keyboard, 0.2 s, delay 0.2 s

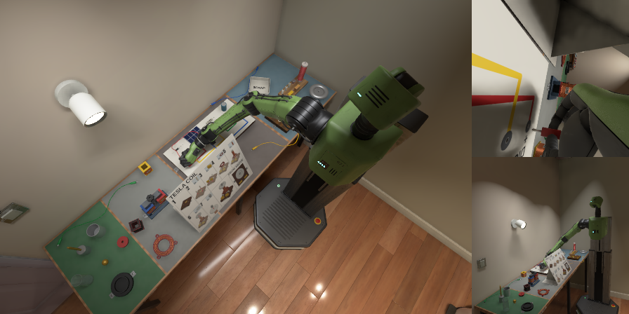R -287 1183 555, -85 53 5, -6 0 -100, 0, tips 16 36 105, 19 55 107, 7 45 63, -10 43 56. Base. Camera 1238, 1 90 44, 100 -1 0

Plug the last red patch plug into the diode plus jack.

-
